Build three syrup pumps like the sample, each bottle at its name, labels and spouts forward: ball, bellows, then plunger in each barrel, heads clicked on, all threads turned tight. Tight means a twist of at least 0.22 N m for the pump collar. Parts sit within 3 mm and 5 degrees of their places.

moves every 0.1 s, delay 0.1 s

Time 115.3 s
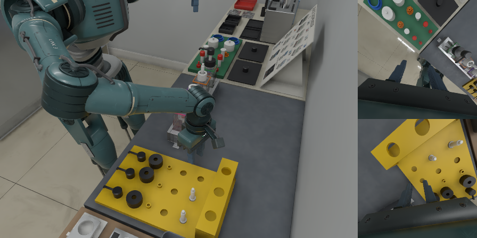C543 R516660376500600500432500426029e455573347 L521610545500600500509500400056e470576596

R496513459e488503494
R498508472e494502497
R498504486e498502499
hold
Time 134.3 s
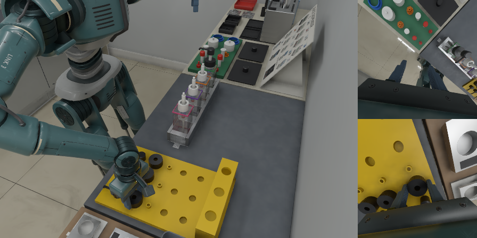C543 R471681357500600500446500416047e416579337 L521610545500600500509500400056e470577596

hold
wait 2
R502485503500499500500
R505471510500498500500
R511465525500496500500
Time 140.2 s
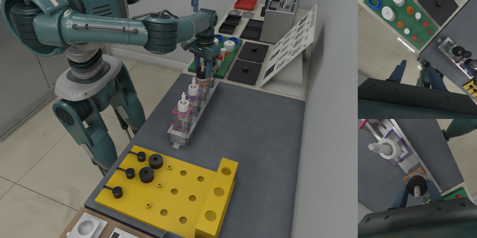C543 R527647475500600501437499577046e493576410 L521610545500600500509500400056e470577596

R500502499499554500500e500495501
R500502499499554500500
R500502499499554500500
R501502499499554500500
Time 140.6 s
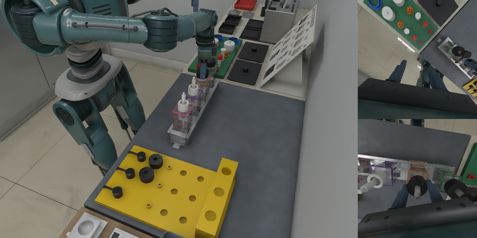C543 R527648475500600501513499599046e493574410 L521610545500600500509500400056e470577596

R501502499499554500500
R500502499499554500500
R500502499500553500500
R501502499500543500500
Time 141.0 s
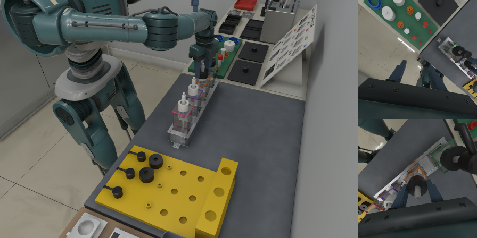C543 R527648475501600500581499558046e493574410 L521610545500600500509500400056e470577596

R501502499499530501510
R501502500499517501500
R500501500500506500500
hold
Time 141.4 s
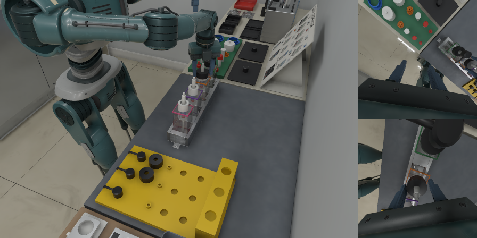C543 R527648475500600500599500515056e493574411 L521610545500600500509500400056e470577596

R500499499500496500500
R500500500500478500500
R500500500500458500500
R500500500500449500500
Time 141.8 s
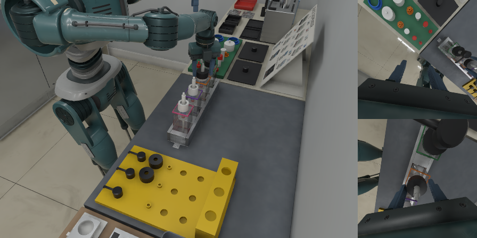C543 R527648475500600500596500528056e493574411 L521610545500600500509500400056e470577596

R500500500500449500500
R500500500500449500500
R500500500500448500500
R500500500500447501500
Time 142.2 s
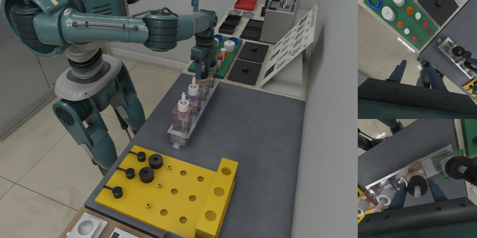C543 R527648475500600500549500587056e493574410 L521610545500600500509500400056e470577596

R500500500500448501500
R500500501501448500500
R500500500501447500500
R500500500500448500500
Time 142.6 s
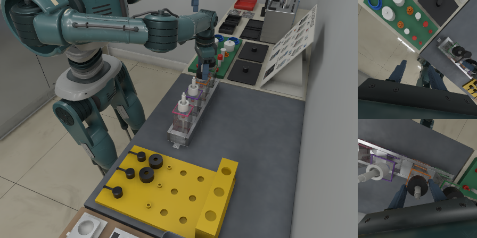C543 R527648475500600500471500596056e493575410 L521610545500600500509500400056e470577596

R500500500500448500500
R500500500500448500500
R500500500500448500500
R500500500500448500500
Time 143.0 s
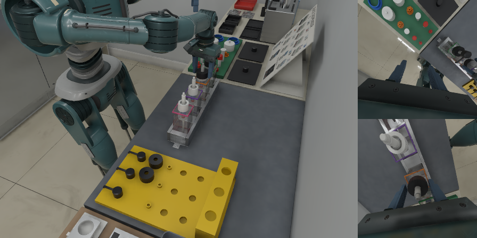C543 R527648475500600500411500546056e493575410 L521610545500600500509500400056e470577596

R500500500500448501500
R500500500500448501500
R500500500501448500500
R500501500501448500500
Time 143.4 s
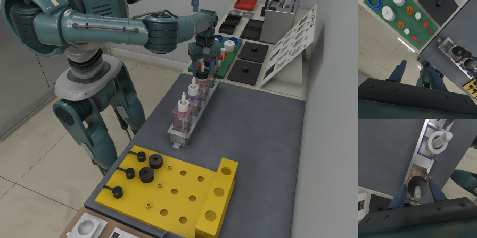C543 R527648475500600500405500469056e492576410 L521610545500600500509500400056e470577596

R500501500500450500500
R500500500500456500500
R500499500500465500484
R500500500500481500500
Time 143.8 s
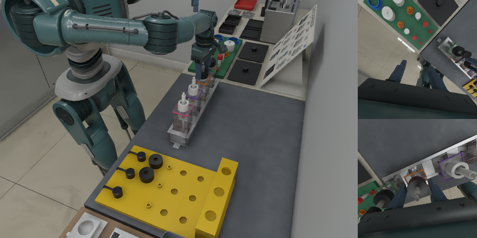C543 R527648475500600500452500413056e492576410 L521610545500600500509500400056e470577596

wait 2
R500500500500500500500
hold
R500500500500500500490
hold
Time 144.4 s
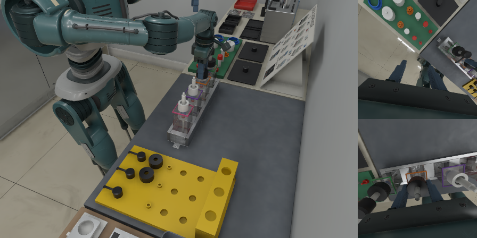C543 R527648475500600500467500406046e492576410 L521610545500600500509500400056e470577596

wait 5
R500500500500522500500
R500500500500545500500
R500500500500553500500
R500500500500553500500
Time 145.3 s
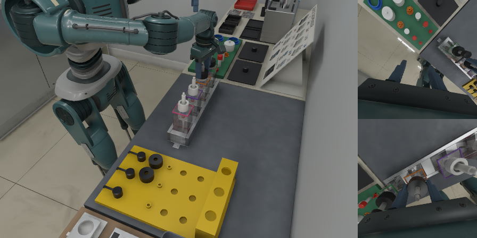C543 R527648475500600500430500428046e492576410 L521610545500600500509500400056e470577596

R501501500500553500500
R501501500500553500500
R501501500499553499500
R501501500499553499500
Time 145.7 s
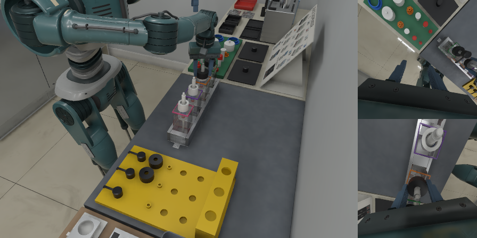C543 R527648475499600500400499500046e492576410 L521610545500600500509500400056e470577596

R501501500500554499500
R501501499500553499500
R501501499499553499500
R501501499499553499500
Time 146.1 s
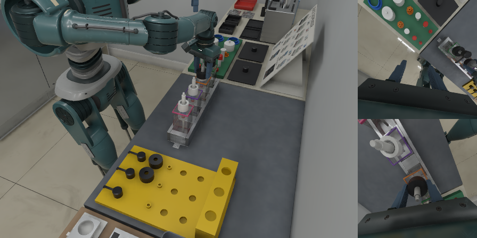C543 R527648475500600500431499573046e492576410 L521610545500600500509500400056e470577596

R501501500499553499500
R501501500500552500500
R501501500500553500500
R501501500499553499500
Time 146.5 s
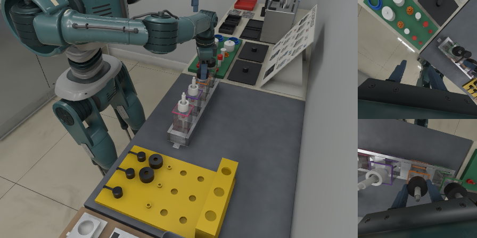C543 R527649475500600500505500600046e492576410 L521610545500600500509500400056e470577596

R500501500499553499500
R500501500500553500500
R500501499500553500500
R500501499500551500500
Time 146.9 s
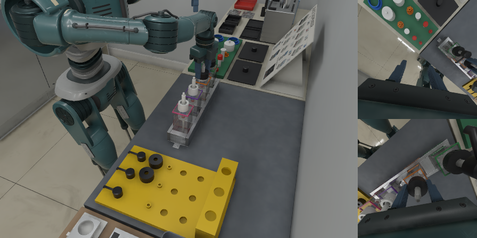C543 R527649475500600500576500565046e492575410 L521610545500600500509500400056e470577596

R500501500499542500500
R500501500499530500510
R500501500500515500500
R500500499500505500500
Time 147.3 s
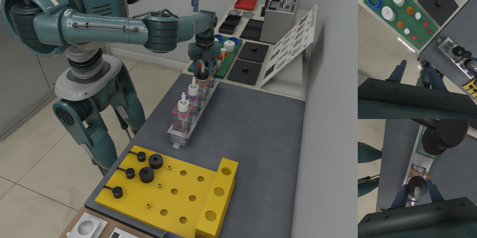C543 R527649475500600500598500518048e493575410 L521610545500600500509500400056e470577596

R500500500
R500500501500496500500
R500500501500477500500
R500500500500458500500
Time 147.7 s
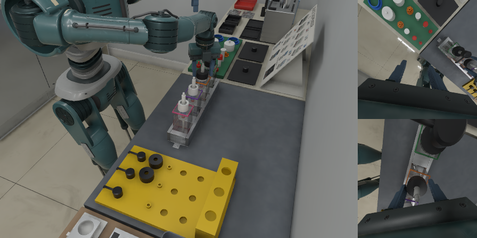C543 R527649475500600500598500521056e493575410 L521610545500600500509500400056e470577596

R500500500500450501500
R500500500500448501500
R500500500501448500500
R500500500501448500500
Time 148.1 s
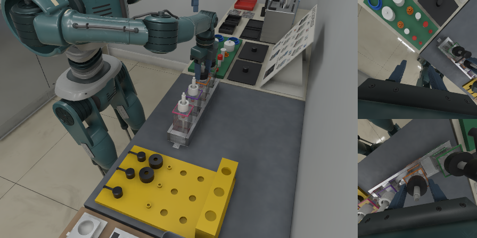C543 R527649475500600500557500582056e492576411 L521610545500600500509500400056e470577596

R500500500500448500500
R500500500500448500500
R500500500500447500500
R500500500500448500500
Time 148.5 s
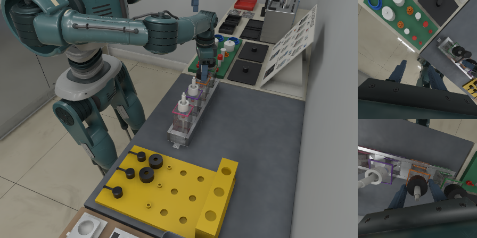C543 R527649475500600500481500598056e492576410 L521610545500600500509500400056e470577596

R500500500500448500500
R500500500501447500500
R500500500501447500500
R500500500500448500500
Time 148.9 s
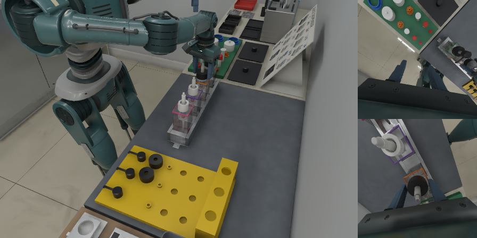C543 R527649475500600500422500563056e492576410 L521610545500600500509500400056e470577596

R500500500500448500500
R500500500500448500500
R500500500500448500500
R500500500500448500500
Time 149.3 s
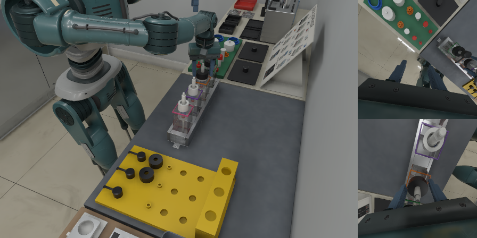C543 R527649475500600500402500478056e492576410 L521610545500600500509500400056e470577596

R500500500500449501500
R500500500500449501500
R500500500500456500500
R500500500500465500479
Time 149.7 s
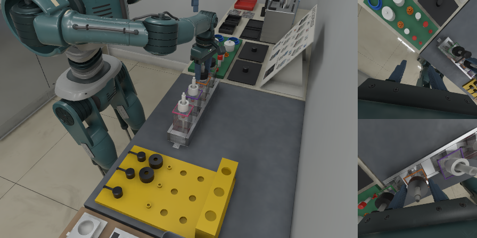C543 R527649475500600500438500421056e492577410 L521610545500600500509500400056e470577596

R500500500500481500500
R500500500500494500500
hold
R500500500500504500500
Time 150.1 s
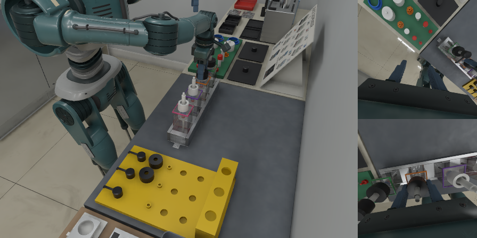C543 R527649475500600500468500405047e492577410 L521610545500600500509500400056e470577596

R500500500500524500500
R500500500500544500500
R500500500500553500500
R501500500500554500500
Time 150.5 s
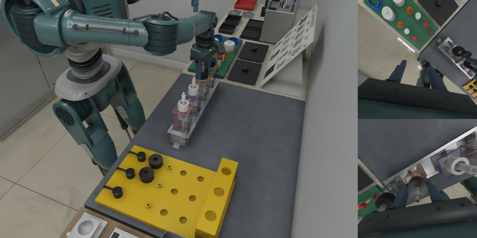C543 R527649475500600500429500429046e492577410 L521610545500600500509500400056e470577596

R501500500500554500500
R500500500499554499500
R500500500499554499500
R501500500499554499500
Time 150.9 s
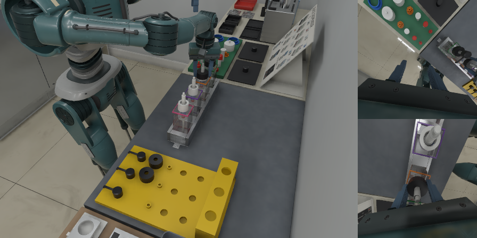C543 R527649475500600500400500505046e492577410 L521610545500600500509500400056e470577596

R501500499500554499500
R501500499500554499500
R501500499499555499500
R501500500499555500500
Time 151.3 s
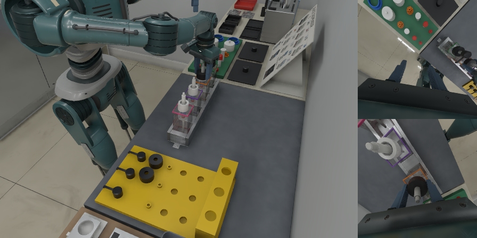C543 R527649475500600500436499577046e492577410 L521610545500600500509500400056e470577596

R501500500499554499500e500495501
R500500500499554499500
R500500500499555499500
R500500500500554500500
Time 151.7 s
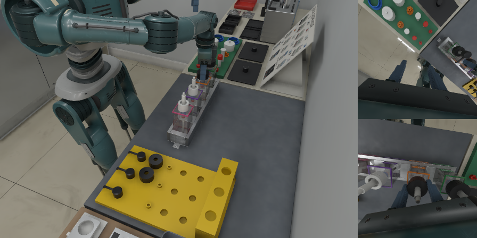C543 R527649475500600500514500599046e493576410 L521610545500600500509500400056e470577596

R500500500500554500500
R500500499499553500500
R500500500499545500500
R500500500499536500500
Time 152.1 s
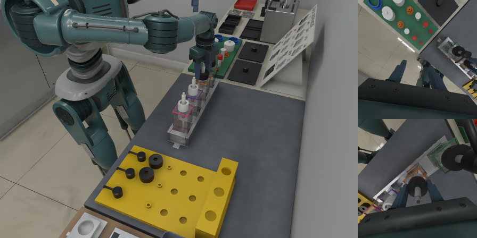C543 R527650475500600500581500559046e493575410 L521610545500600500509500400056e470577596

R500500500499528500500
R500500499500521500500
R500500499500518500500
R501499499500515500500
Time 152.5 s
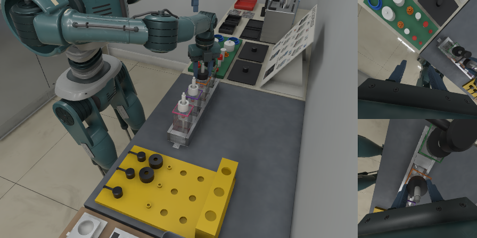C543 R527650475500600500597500525047e493575411 L521610545500600500509500400056e470577596

R501499500500509500500
hold
hold
R500499501500499500500
R500499501500497500514
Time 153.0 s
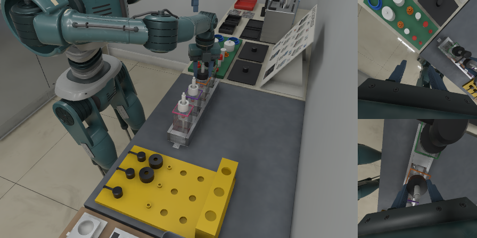C543 R527650475500600500599500515046e493575410 L521610545500600500509500400056e470577596

R500500501500497500500
hold
hold
hold
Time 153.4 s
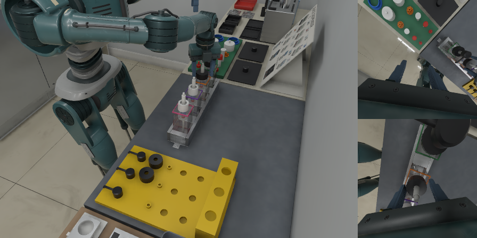C543 R527649475500600500598500518060e493575411 L521610545500600500509500400056e470577596

R500500500
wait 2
R500486500
R500471500
R499457499500498499500
R494453494500496500503
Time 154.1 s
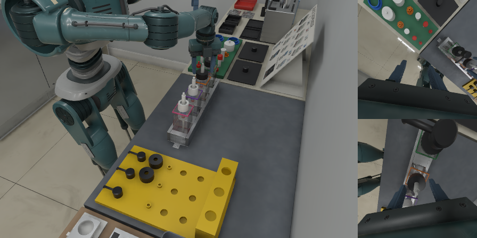C543 R527643475500600500598500518060e493572410 L521610545500600500509500400056e470577596

R483467479500487500500
R471487464500477500500
R465499456500473501500
R465504454500472501500
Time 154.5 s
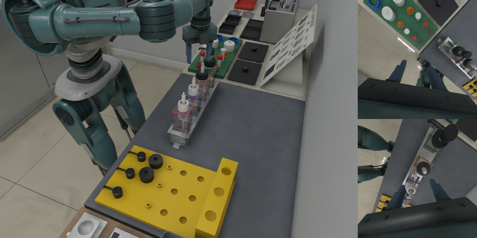C543 R520629466501600500593499537063e491562397 L521610545500600500509500400056e470577596

R466507453500472501500
R467510452500471501500
R470515452500472501500
R472520452499472501500
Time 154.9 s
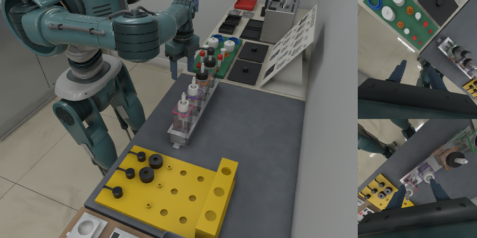C543 R507631448501600500573499568063e482562375 L521610545500600500509500400056e470577596

R474523454499473501500
R475526454500474501500e465508462
R478528454500475500500e464508467
R480530454500476500500e462510470
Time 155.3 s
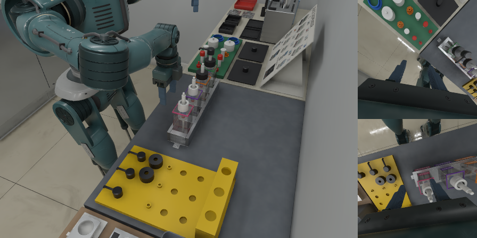C543 R494641425500600500535500594063e468566357 L521610545500600500509500400056e470577596

R482530455500476501500e462511474
R483530455500476501500e462508477
R484531454500476500500
R485531454499477500500
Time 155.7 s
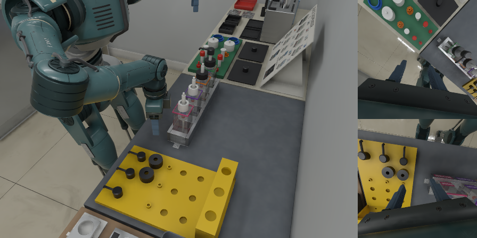C543 R486655405500600501498499600063e450570344 L521610545500600500509500400056e470577596

R487531455499477500500
R489529457500478500500e465513490
R491523466500483500500
R494515477500489500500
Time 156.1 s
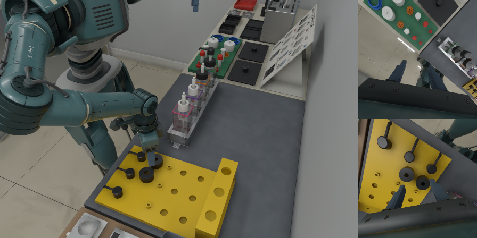C543 R481667387500600500468500595063e434575339 L521610545500600500509500400056e470577596

R498507489500494500500
R499502497
hold
hold
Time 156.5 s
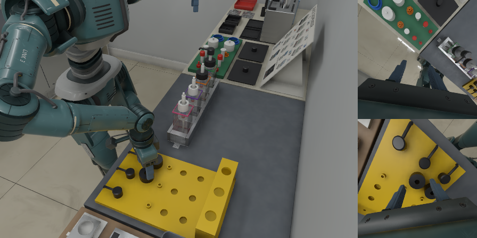C543 R478672379500600500454499589063e430576338 L521610545500600500509500400056e470577596

hold
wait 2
R501509499
R501519499
R500520499
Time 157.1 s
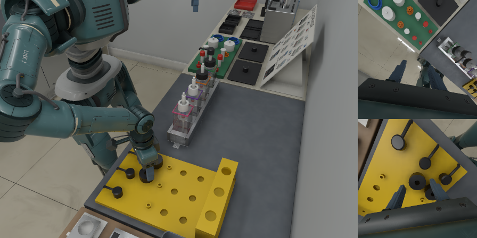C543 R479675379500600500454500589063e431577338 L521610545500600500509500400056e470577596

R500516500
R500509500
hold
hold
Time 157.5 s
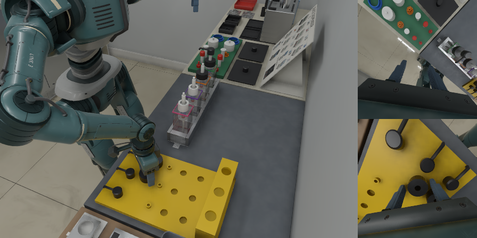C543 R479681378500600500454500589063e433580339 L521610545500600500509500400056e470577596

R500500500500500500475
R500500500
hold
hold
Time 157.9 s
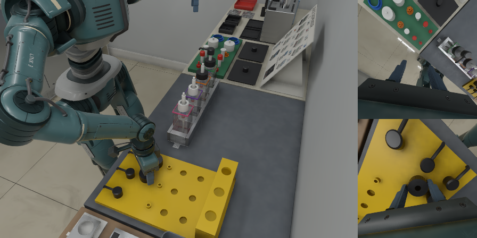C543 R479681378500600500455500589047e433580339 L521610545500600500509500400056e470577596

hold
hold
hold
R500500500500500500490
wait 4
R500484500
R501468502500498499500
R506458512500490500500
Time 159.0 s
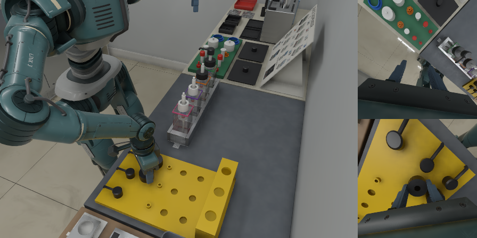C543 R478680379499600500454499589046e432579338 L521610545500600500509500400056e470577596

R512454524500482501500
R519456534500474500500
R522460541500469500500
R523461543500467500500e544480517
